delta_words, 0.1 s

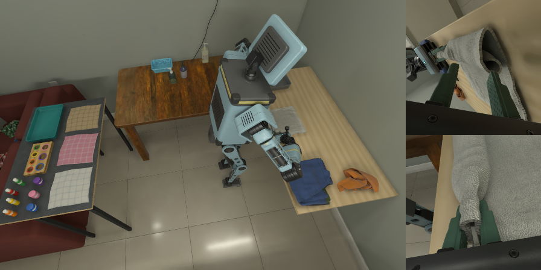R 516 1382 925, -18 55 82, 98 -1 22, 15. L 477 1337 1174, 13 52 -84, 56 67 49, 39. Base. Camera 2207, -3 83 55, 100 4 0

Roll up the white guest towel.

R down 1 tipaway 0 close 7 L right 0 tipaway 3 cw 13 tipright 22 open 6
